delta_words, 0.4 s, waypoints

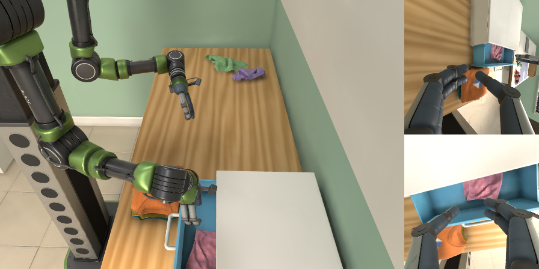R -26 783 522, 21 98 -1, -18 3 -98, 45, tips 0 -32 145, 12 31 146, -12 31 146. L -61 747 927, 27 73 -63, -10 -63 -77, 13, tips 0 15 146, 12 -15 147, -12 -15 146. Base. Camera 1765, -1 67 74, 100 1 0

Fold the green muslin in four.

R right 0 tipaway 0 open 1t500500500i500500500m500500500 L right 0 tipaway 0 close 1t500500500i500500500m500500500 B506577500
